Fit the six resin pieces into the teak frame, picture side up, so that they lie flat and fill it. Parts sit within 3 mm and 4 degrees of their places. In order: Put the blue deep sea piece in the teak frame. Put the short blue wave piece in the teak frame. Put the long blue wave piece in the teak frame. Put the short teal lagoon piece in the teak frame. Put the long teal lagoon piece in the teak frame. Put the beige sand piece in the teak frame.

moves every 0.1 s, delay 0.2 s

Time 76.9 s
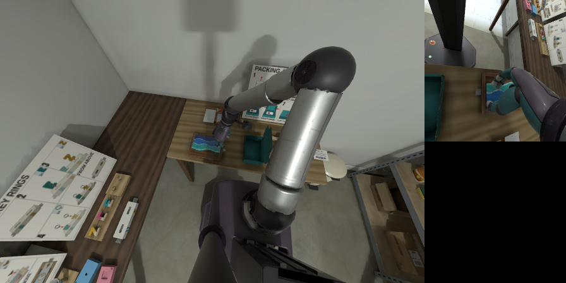C562 R519673345519596522436529429039t515520624i524574625m507574625r490540566l478539559e557546309

R560469499498537503500
R561472499499537503500
R562475499499538503500
R562478499500538503500
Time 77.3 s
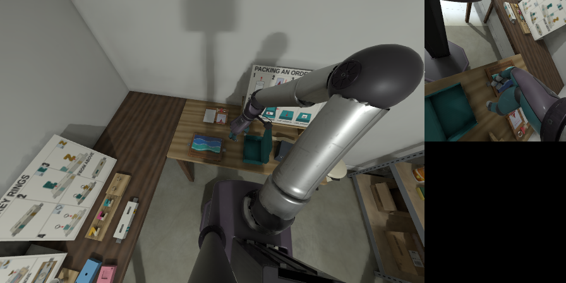C562 R541660344523597509410525465039t515520624i524574625m507574625r490540566l478539559e564538295

R562482500500539504500
R562485500501539504500
R562488501501539504500
R562491501502539503500
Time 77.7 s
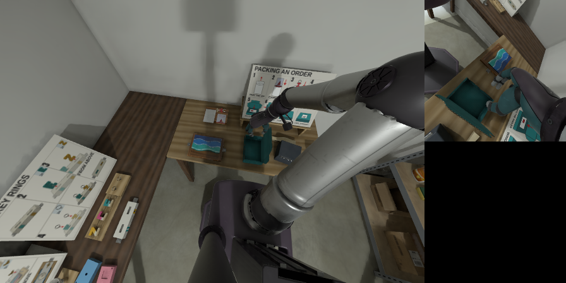C562 R561653344521598499403521507039t515520624i524574625m507574625r490540566l478539559e568534285

R561497503502539503500
R560502504502540503500
R559509507502540502500
R558513509503540502500
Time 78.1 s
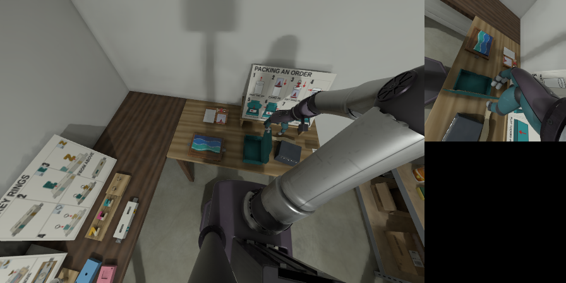C562 R581650345514599492415516550039t515520624i524574625m507574625r490540566l478539559e571534280

R556519511503540501500
R555523513503539501500
R553528514503539501500e522517515
R552532515503539500500
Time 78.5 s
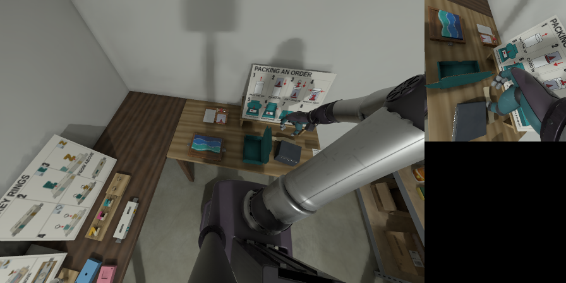C562 R601653348507599489446513583039t515520624i524574625m507574625r490540566l478539559e578537281

R549538515503538500500
R547544516503537499500
R542553515503533499500
R537560513502529499500
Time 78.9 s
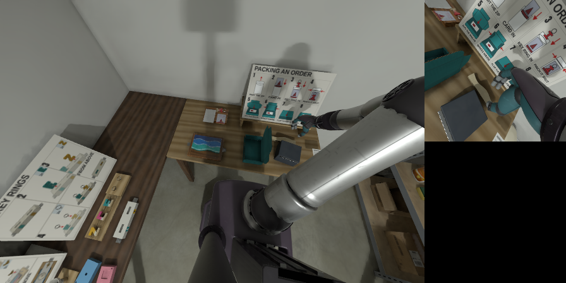C562 R618663353501600490487510599039t515520624i524574625m507574625r490540566l478539559e586543287

R527563510502522499500
R518560506501516499500
R509548503
R503533502
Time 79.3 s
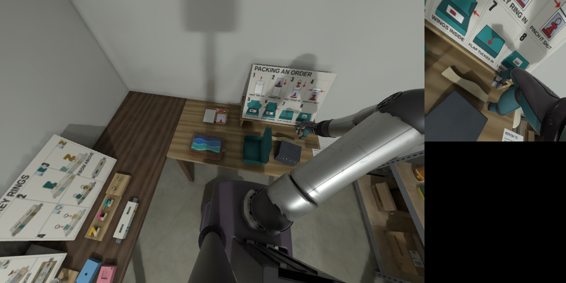C562 R630679357498600493519508598039t515520624i524574625m507574625r490540566l478539559e599557292

R500518501501501499500
hold
hold
hold
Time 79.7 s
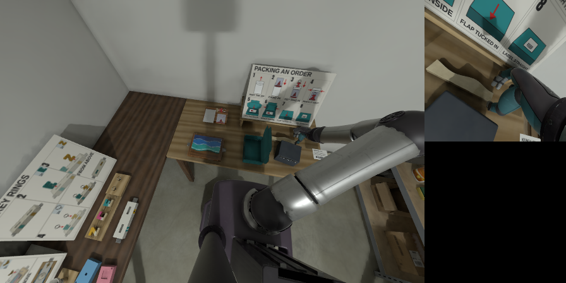C562 R633695358498600493529507595039t515520624i524574625m507574625r490540566l478539559e610568290

hold
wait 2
R498500500
R497500500
hold
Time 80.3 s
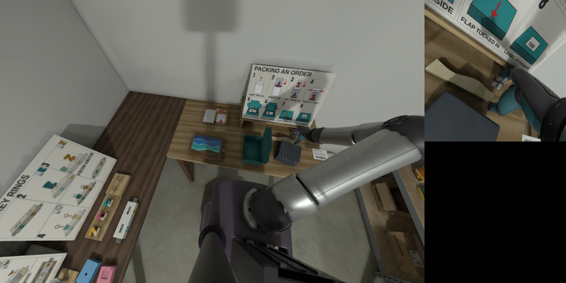C562 R633696358498600494530506595039t515520624i524574625m507574625r490540566l478539559e612569288

hold
hold
R500505500
R500511500
R501516500
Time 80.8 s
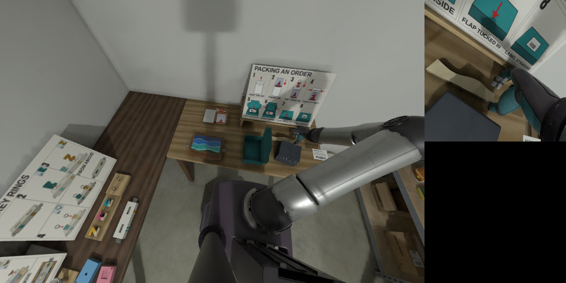C562 R633696359498600494530506595039t515520624i524574625m507574625r490540566l478539559e612570288

R501517499
R501514499
R500510499
R499506499
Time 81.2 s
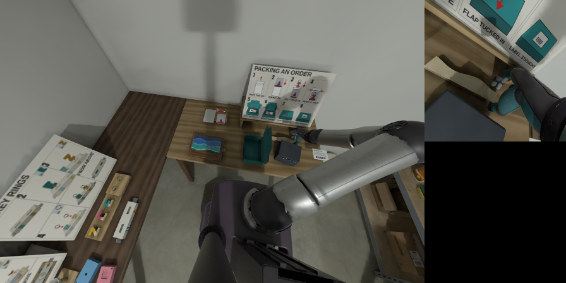C562 R633700359498600494530506595039t515520624i524574625m507574625r490540566l478539559e615574287

hold
hold
hold
Rt500505500i500496500m500496500
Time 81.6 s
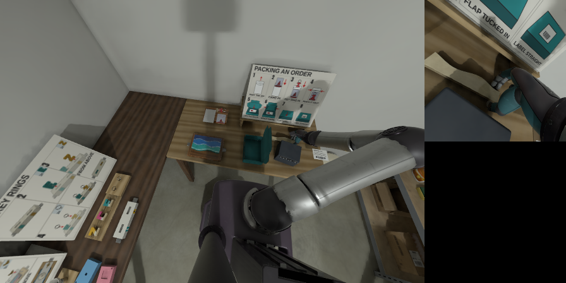C562 R633704359498600494530506595039t515520624i524574625m507574625r490540566l478539559e617578286

hold
Ri500496500m500496500
Rt500504500i500496500m500496500
Rt500504500i500496500m500496500
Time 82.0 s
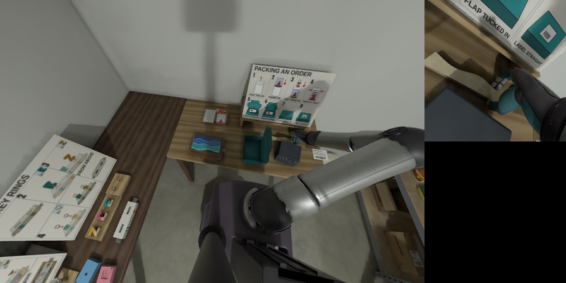C562 R633704359498600494530506595031t515524624i524570625m507570625r490540566l478539559e617578286

Rt500504500i500496500m500496500
Rt500502499i500499500m499500500
Rt501509498i499497499m499497499r500500499l501500499
Rt501515496i499494499m499495498r500500497l501500497
Rt501517495i499493498m500493497
Ri499492498m500492497r500500497
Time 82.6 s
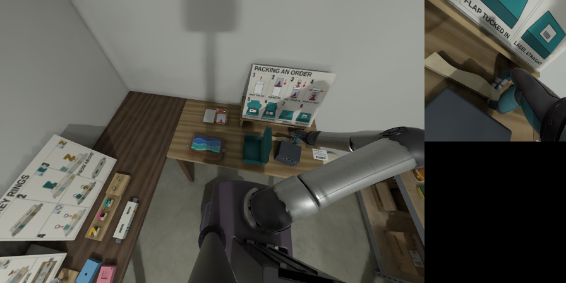C562 R633704359498600494530506595026t515526624i523568625m506568625r490540565l479539559e617578286

Ri499491498r500500497l500500498
Rl500500498
R501499499r500500497l500501498
R505499498
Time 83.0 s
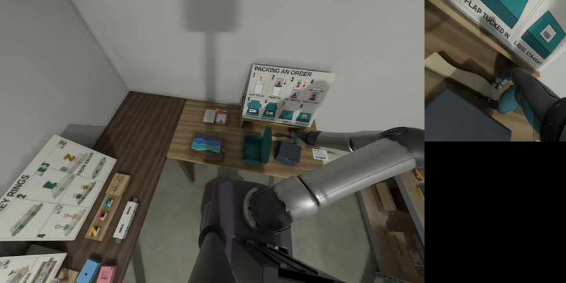C562 R633704359498600494530506595024t515528624i523567625m506567625r490540561l479539555e617578286

R513499496r500501497l500501498
R522499494
R530499493
R536499492r499501499l500501498e491499519
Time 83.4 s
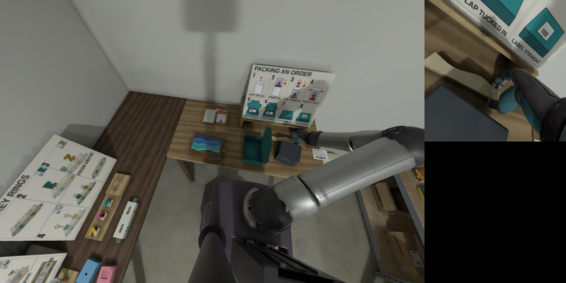C562 R635704358498600494530506595024t515528624i523567625m506567625r491540559l479540554e617577287

R539499491e492501518
R540498491e494504516
R540499490r500501499e499509511
R540499490e501511508
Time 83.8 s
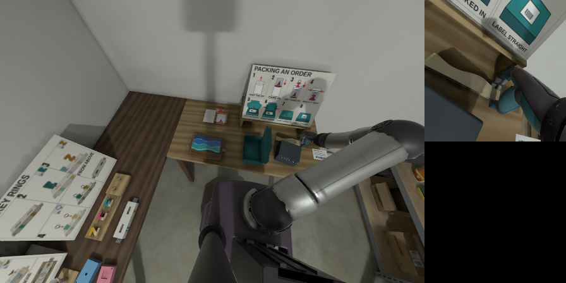C562 R646704356498600494530506595024t515527624i523567625m506567625r490541557l478541551e615577291

R540499490e503513506
R538499491e504515505
R531499492e504513503
R523498494e503511503
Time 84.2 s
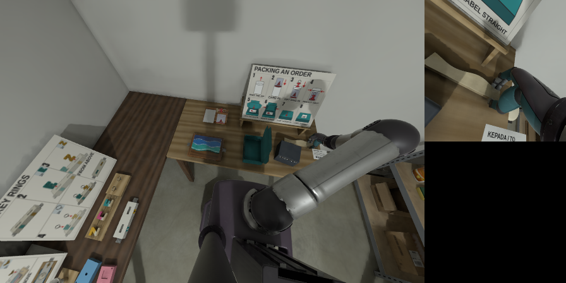C562 R661704353498600494530506595024t515527624i523567625m506567625r490542556l478542551e615581294

R514498496e502507501
Re501504501
hold
hold
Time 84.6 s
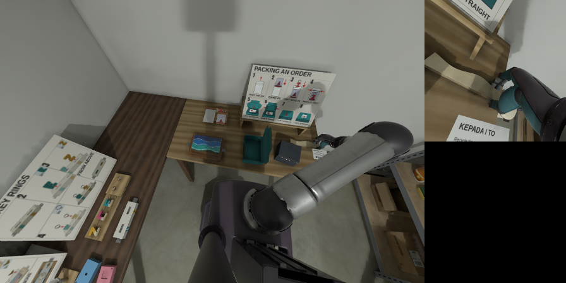C562 R669704351498600494530506595024t515528624i523567625m506567625r490542556l478542551e616584295

R499499499
hold
Rt501512497i499493498m500494498r500501500
Rt500504499i500498499m500498499
Rt500499500i500501500m500501500r500499500
Rt500497500i500503500m500503500r500499500
Rt500497500i500504500m500504500
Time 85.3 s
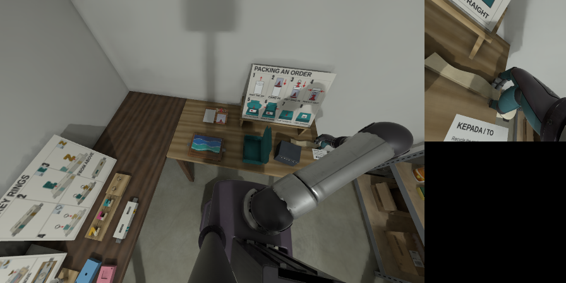C562 R669704351498600494530506595025t515527624i523567625m506567625r490543556l478542551e616584295

hold
Rt500498500r500500502l500499501
Rt500498500i500501500r500500504l500499504
Rr500499503l500499503
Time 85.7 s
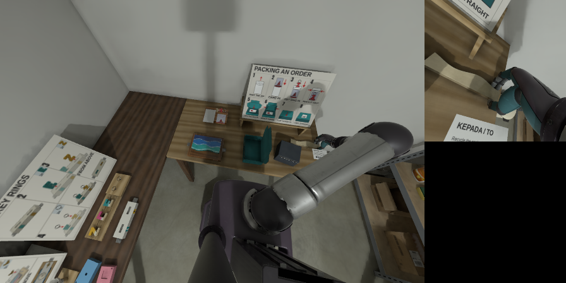C562 R669704351498600494530506595032t515524624i523571625m506571625r490542556l478542551e616584295

Rr500499506l501499505
Rl500500503
Rr500499504l500500503
Rr500500502l500500502
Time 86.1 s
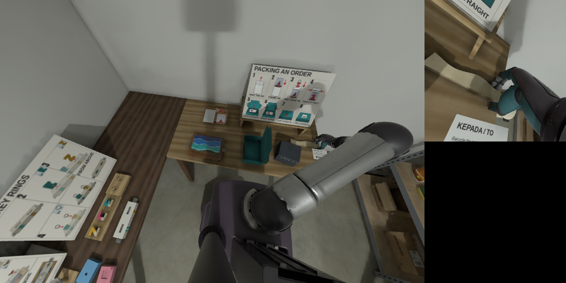C562 R669704351498600494530506595035t515522624i523572625m506572625r490541560l478540555e616584295

Rr500500502
hold
R499496499t500488500i500511500m500512500l500500501
R499489499
R498483501500499500500
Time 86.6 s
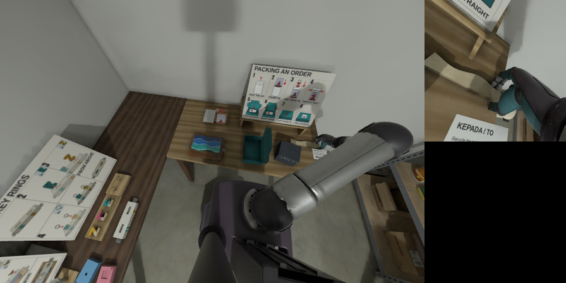C562 R669704351498600494530506595035t515522624i523572625m506572625r490540566l478540558e616584295

R496480504m500503500l501499501
R491480508501497500500
R485482512503496499500
R477485512504494499500
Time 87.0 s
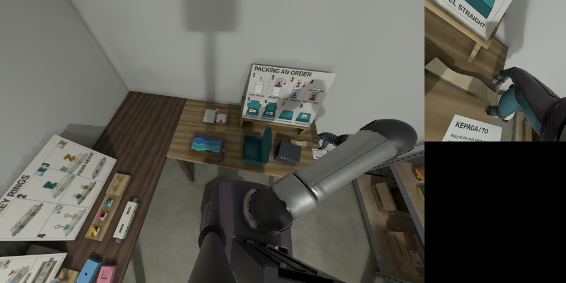C562 R669699352498600494529506596058t514510624i524583625m506583625r490540566l479539559e615581295

R467490507505492499500
R467496503504492499500
R474504500503494499500
R486506499
